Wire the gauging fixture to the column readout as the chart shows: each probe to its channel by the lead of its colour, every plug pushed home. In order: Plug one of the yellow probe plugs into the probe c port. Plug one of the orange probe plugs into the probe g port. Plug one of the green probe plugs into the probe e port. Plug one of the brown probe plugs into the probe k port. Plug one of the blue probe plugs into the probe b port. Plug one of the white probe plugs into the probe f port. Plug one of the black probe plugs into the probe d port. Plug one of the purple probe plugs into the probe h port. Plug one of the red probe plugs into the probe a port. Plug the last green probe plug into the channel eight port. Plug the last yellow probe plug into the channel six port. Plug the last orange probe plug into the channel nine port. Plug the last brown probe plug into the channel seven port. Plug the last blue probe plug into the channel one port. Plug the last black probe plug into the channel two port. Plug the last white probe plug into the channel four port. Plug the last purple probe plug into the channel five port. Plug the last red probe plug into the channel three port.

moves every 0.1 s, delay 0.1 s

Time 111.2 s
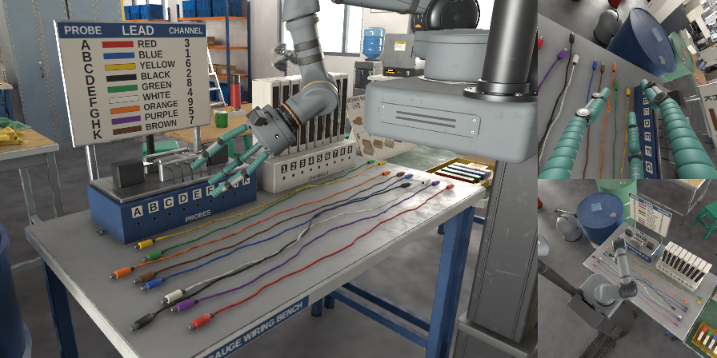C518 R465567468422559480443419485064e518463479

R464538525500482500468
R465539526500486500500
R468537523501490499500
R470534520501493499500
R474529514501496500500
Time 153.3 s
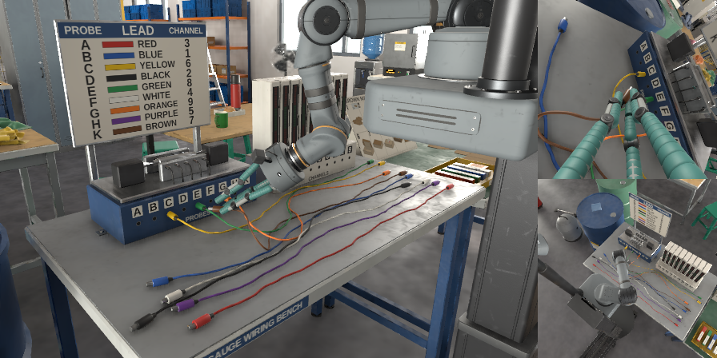C518 R475588488421559515442419512018e526485476

R531507544500523500500
R529508545500523499500
R526509544501522499500
R520509542501520500500
R513509539500518500500
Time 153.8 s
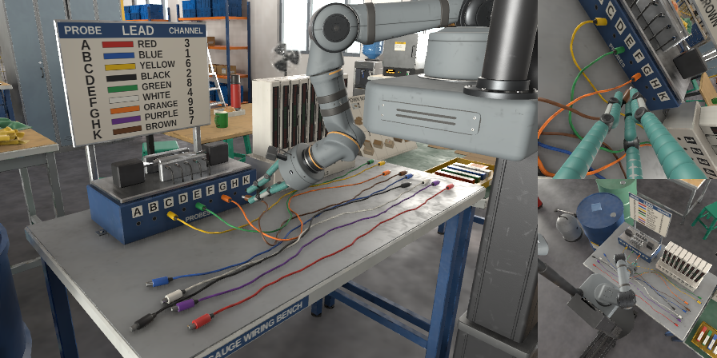C518 R491592512434560546451420535018e530489477

R504508534500512499500
R496506528500506499500
R492504521
R492502513
R495500506
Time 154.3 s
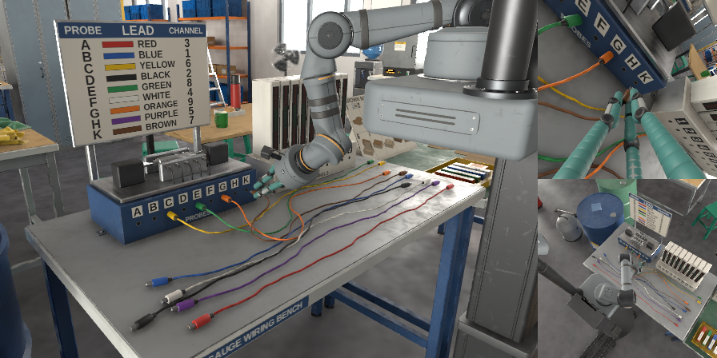C518 R493596529445560558458420543018e530492486

hold
hold
hold
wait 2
R498501501500501501500
R496501503500502501500
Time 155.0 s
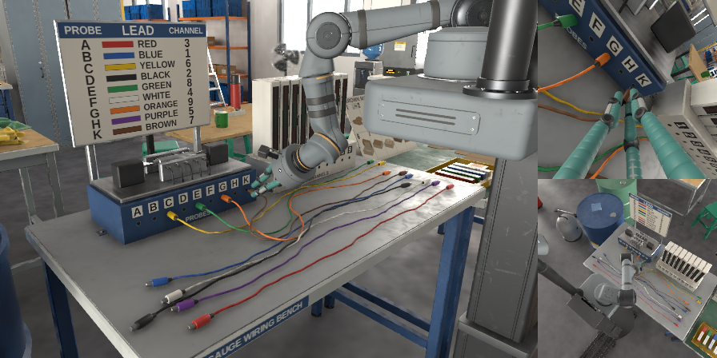C518 R492596531445560558459420543018e530492488

R496500504
R496500504
R497500504
R496500504
R495499505
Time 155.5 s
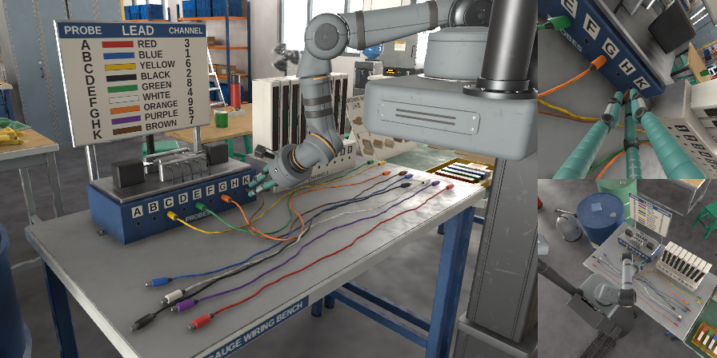C518 R490596533445560559460420544018e529492489

R493499507
R492500509
R491500509501500501500
R492499509
R495499505
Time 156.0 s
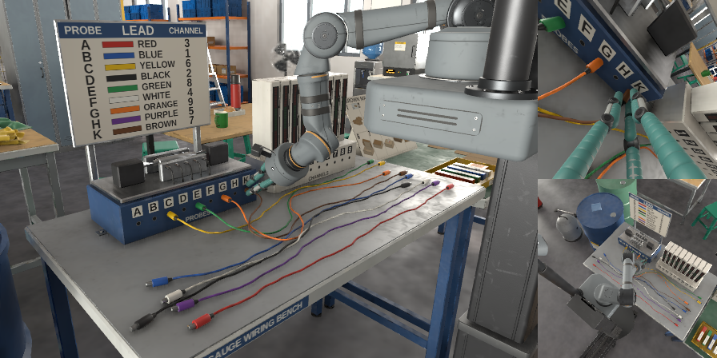C518 R488596535446560558459420544018e528492491

R498499502
R501499498
R502499498
hold
hold
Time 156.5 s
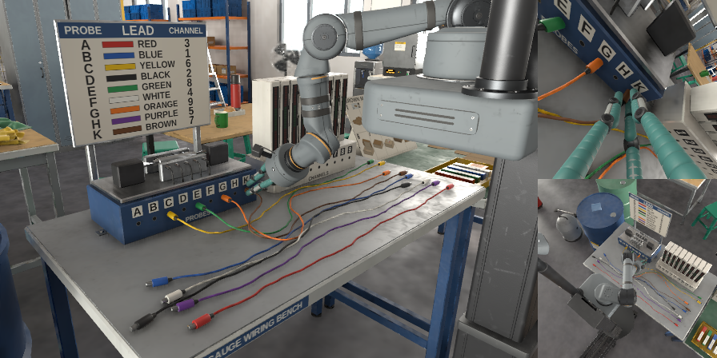C518 R488596535445559559460419544018e529492490

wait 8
R501499499
R500499500500500500514
R500499500500500500509
hold
hold
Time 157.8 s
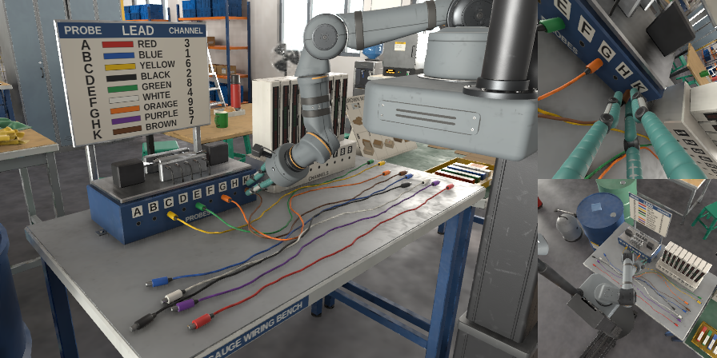C518 R488596535445559559460419544022e529492490

R501500499
R505494494
R510487487500499500500
R511481476500494500500
R510479467500488500500
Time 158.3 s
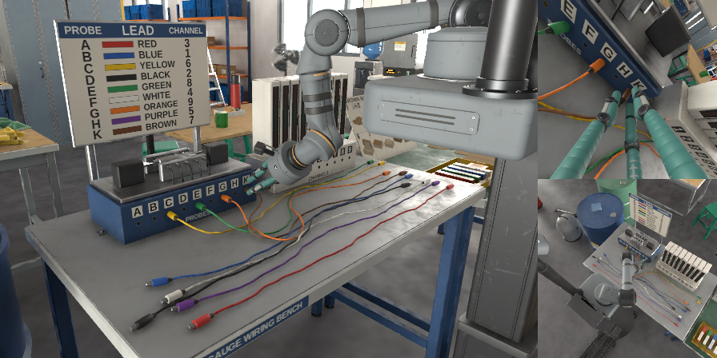C518 R490593532445559559460419543027e529489488

R504481461500483500500
R497486457501479500500
R491491455501477501500
R487494453500476501500
R484496450499476500500
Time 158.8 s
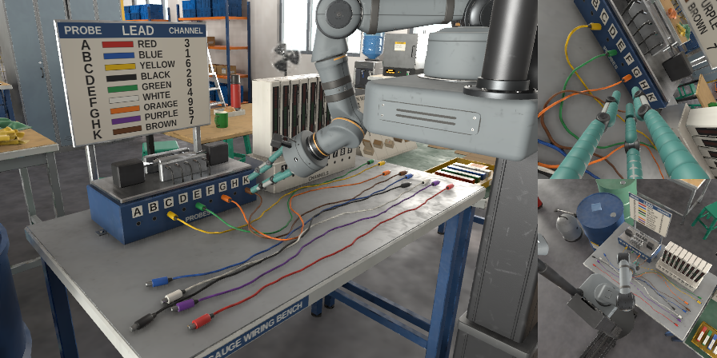C518 R491584511429559539448419528027e533482483

R482498448500476500500
R479502445500476500500e487503491
R477504443499476500500e483505492
R476506443499477500500
R475507443500478500500
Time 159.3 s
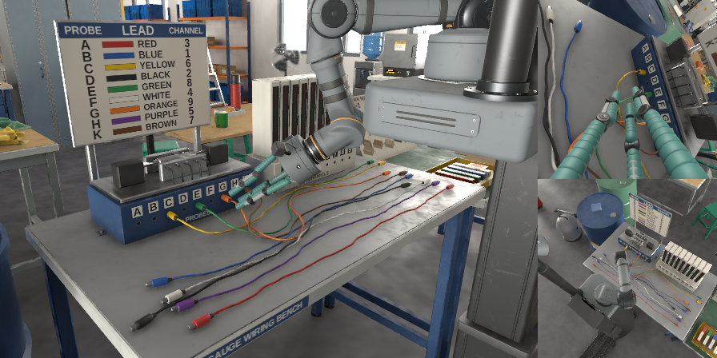C518 R481584482419559504441419503027e528482478

R474509444500480500500
R473511446500482500500
R474514452500485500500
R475515459500488500500
R479516469499493500500
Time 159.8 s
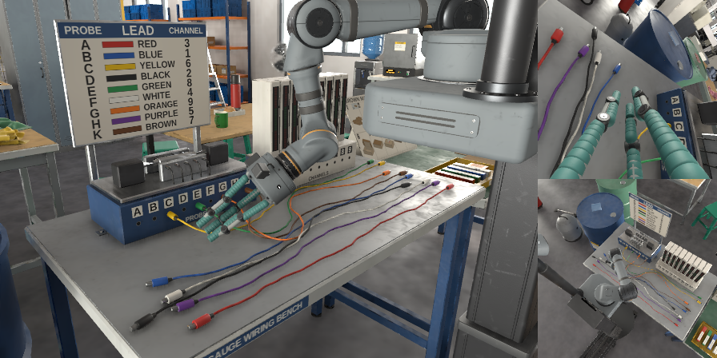C518 R466590452422558476444419482027e519487469

R482515478499497500500
R486513486500499500500
R490510492
R495506498
hold
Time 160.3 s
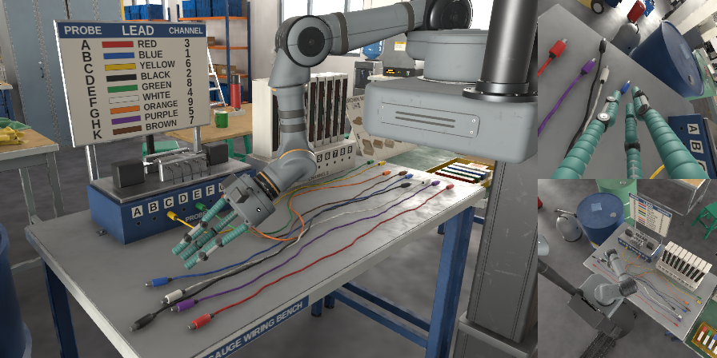C518 R457597441424558470446419478027e514495463

hold
R501500500
hold
hold
R494502497
R487505495
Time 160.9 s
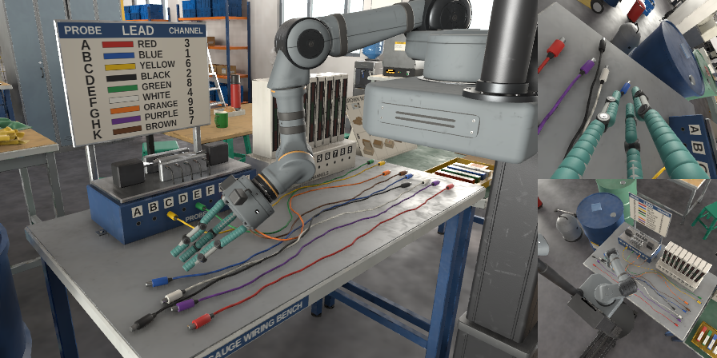C518 R456598441424558470446419479027e514495463

R483508493500499499500
R483510493
R487512495
R492512497
R495509498
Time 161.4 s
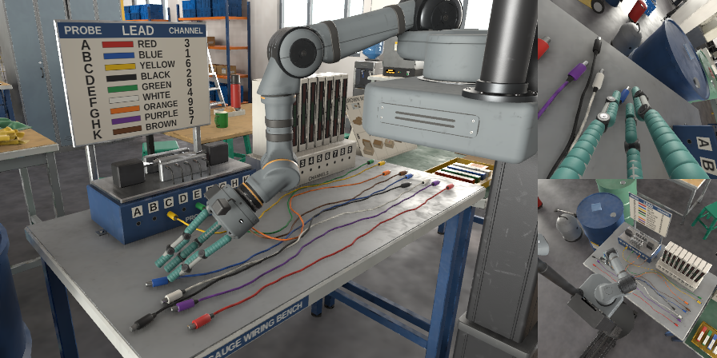C518 R449603437425559469445419478027e511500462

R498507499
R500505500
R500504501501500499473
R501504501
R501504502500501499500
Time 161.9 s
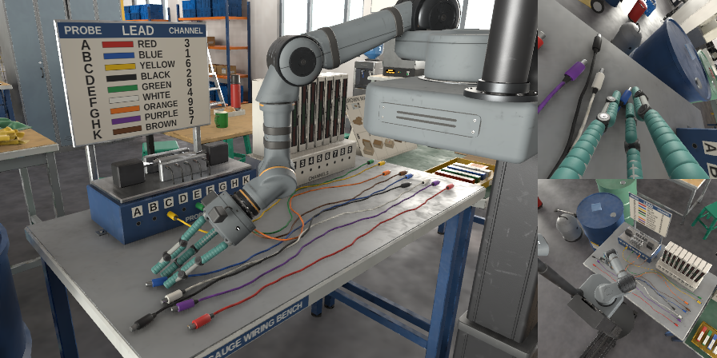C518 R447605437425559469446419478026e510503461

R500502503
hold
hold
R500500501
R500493501
